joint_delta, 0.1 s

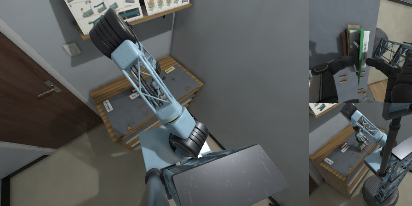R joints -36 49 -43 120 36 45 129, 535 -18 923, -29 -11 -95, -90 -30 31, 27, tips 0 -27 157, 30 123 158, 0 24 159, -30 120 161. Torso joints 601. Base. Camera 4 185 1736, 48 -14 -86, -28 -96 0

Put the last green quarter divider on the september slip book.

R489536483453458579539498t500501499i500499501m500497499r500503498 B500500500
